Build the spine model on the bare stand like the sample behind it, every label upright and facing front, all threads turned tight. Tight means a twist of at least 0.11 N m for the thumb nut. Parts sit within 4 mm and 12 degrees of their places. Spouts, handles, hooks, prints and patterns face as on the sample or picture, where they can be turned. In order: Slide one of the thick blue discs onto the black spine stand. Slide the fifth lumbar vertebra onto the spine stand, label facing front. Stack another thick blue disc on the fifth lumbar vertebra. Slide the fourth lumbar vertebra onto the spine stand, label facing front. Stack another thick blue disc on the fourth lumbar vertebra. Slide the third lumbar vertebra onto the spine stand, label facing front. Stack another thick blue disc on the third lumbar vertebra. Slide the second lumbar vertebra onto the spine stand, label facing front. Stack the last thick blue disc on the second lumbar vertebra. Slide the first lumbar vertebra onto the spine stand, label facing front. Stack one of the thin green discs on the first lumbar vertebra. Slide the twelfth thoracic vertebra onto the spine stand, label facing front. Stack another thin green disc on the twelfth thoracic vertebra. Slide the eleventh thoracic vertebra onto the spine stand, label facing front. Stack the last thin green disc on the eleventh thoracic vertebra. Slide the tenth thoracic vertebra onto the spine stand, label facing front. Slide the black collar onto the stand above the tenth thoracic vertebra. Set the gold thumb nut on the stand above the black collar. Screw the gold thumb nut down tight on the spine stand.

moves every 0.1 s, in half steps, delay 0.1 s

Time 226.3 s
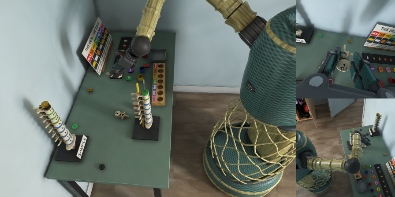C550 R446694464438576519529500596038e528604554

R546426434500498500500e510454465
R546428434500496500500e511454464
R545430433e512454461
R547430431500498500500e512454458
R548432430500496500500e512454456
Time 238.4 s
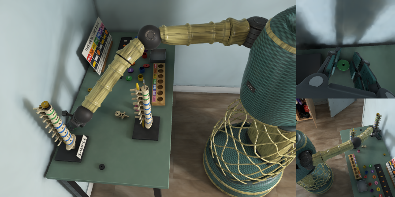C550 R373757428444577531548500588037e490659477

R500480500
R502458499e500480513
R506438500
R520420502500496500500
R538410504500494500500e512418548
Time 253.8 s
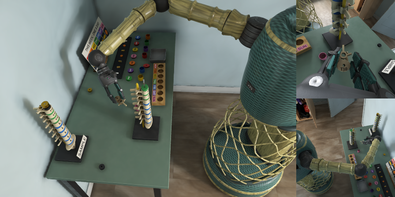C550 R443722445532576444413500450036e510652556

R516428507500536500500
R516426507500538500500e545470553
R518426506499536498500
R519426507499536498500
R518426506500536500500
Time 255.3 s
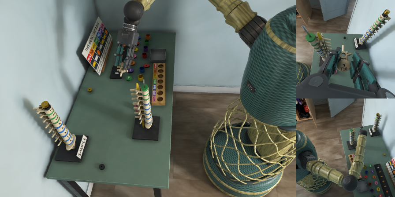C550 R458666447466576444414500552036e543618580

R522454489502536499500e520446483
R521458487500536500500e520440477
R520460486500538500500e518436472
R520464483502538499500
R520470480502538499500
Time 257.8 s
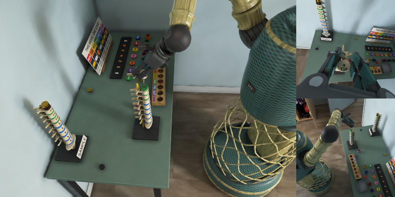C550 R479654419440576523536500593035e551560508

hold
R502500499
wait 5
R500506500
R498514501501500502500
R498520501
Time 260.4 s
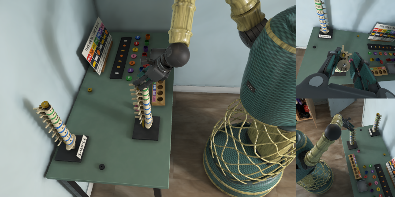C550 R479671419439575523536501593036e545564502

hold
hold
R500502500500500500510
hold
hold
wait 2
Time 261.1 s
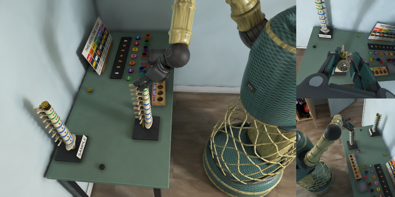C550 R479671419439576523536501593038e545564503

hold
hold
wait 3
R506498498
R512498495
R523494491
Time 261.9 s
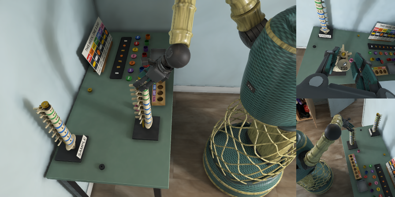C550 R480671419439576523536501593046e545563502

R540490485
R556486476500502500500e520484480
R572484467500504500500e525480471
R566490454500510500500e521482445
R547502439502518499500e508492414
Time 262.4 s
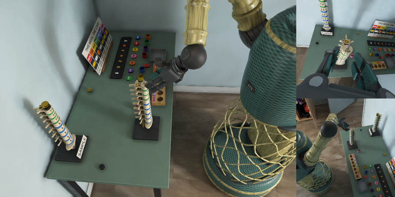C550 R497668409440575526541501591046e551558494

R521520427500526497500e493506390
R496536422499532498500e478522379
R477546427500534500500e466536380
R466550432500534500500e461546389
R457556440499534498500e458554402
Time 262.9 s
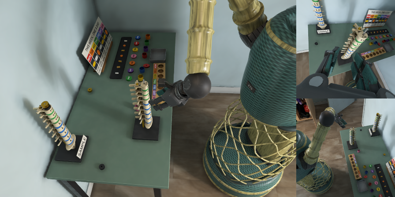C550 R494678391450576542565500576046e545565463

R450562448499534498500e456562411
R444566456498532501500e454568421
R439570463498528501500e452572431
R434570469498524501500e454574442
R431568475498520501500e454574452
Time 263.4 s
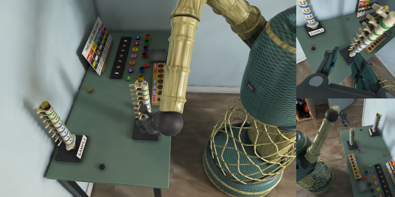C550 R478696379466577554585500553046e532585441

R425566480500516500500e455576460
R423564481498512501500e457576465
R420564484498508501500e460578468
R419562485498506501500e463578471
R418560484498504501500e465582472
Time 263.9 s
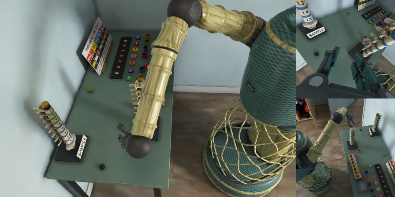C550 R457714373473577558591500542046e520607430

R416560485e467586473
R418560484498500501500e471590472
R419560485500500503500e475594471
R419560485e480598470
R422560485e484602469
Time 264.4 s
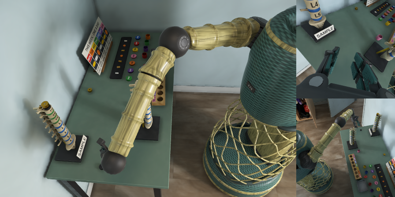C550 R433733368475577559592500540046e513634422

R431558487e489600472
R444554490
R458546491
R472536495
R483526499
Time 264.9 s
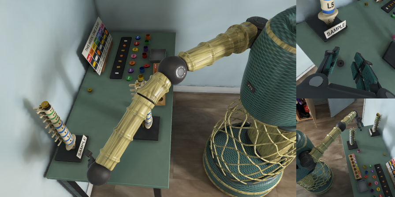C550 R422745365474577559592500540046e512658415

R493514501
R498506501500498500500
hold
R498500501
hold
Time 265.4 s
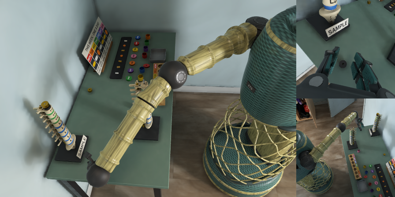C550 R421747365474577558591500541046e512661414

hold
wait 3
R501506502500500500496
R503514503
R502526506
R500534506
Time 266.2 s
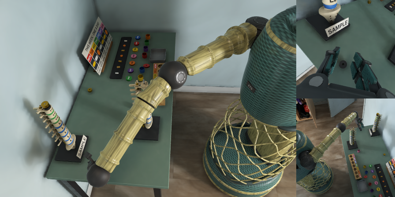C550 R421750366474577558591500541042e512662415

R500532506
R498524504
R500514503
R500508500
hold
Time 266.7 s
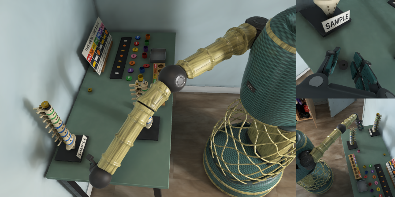C550 R421756367474577558591500541042e512666414

R500500500
hold
hold
R500498500500500500476
hold
hold
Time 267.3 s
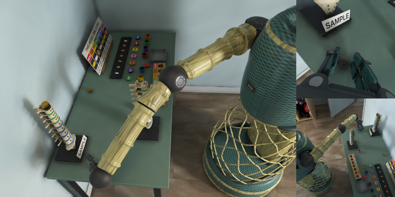C550 R421757367474577558591500541027e512666414

hold
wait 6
R500496500
R500488500
R501472502e496474511
R501452502500498500500e493458514
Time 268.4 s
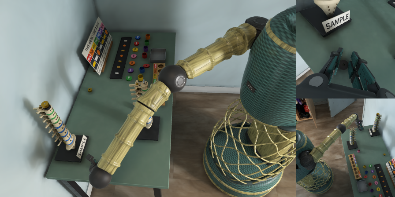C550 R420754367473577558591500541026e512664415

R507432505500494500500e496424520
R519416510500490500500e495392531
R531404518500486500500e501368541
R537402521502484499500e509370542
R541404523502484499500e516376544
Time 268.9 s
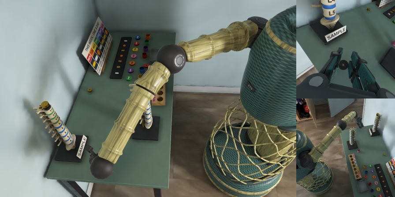C550 R425733370467576556587501550026e512634424

R541404523502484499500e520382548
R543404526500484497500e524388550
R546406526500484497500e530394551
R548406525500484500500e533400554
R548408525500484500500e535408554
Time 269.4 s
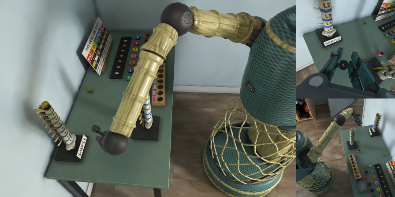C550 R437707377458576550577501564026e519602438

R549410529500484497500e538412557
R550410531500484497500e541416560
R553412531500484497500e542422561
R554414533500486497500e543428566
R554416535500486497500e546430569
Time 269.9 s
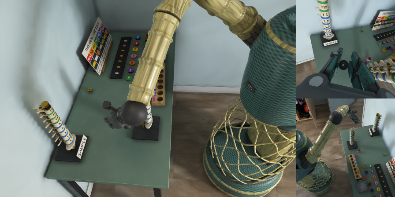C550 R453680386451577541565500576026e531579455

R553418541500484500500e548434575
R557424546500484500500e549440582
R558430553500486497500e549446585
R558438561500488497500e550452589
R556450568500488497500e548460593
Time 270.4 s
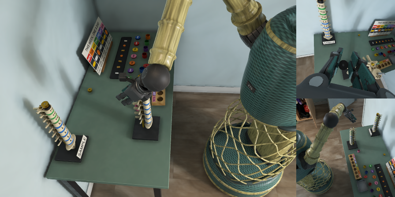C550 R467662398446577534554501584026e545563478

R548466572502490499500e541470588
R538478570502492499500e533478579
R528490558502494499500e525486563
R518496545e517492548
R510500531e510498531
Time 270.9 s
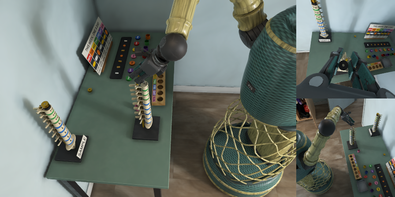C550 R478655416443577529546500589026e554557498

R506500516501500502500
R502500506
hold
hold
R500500500
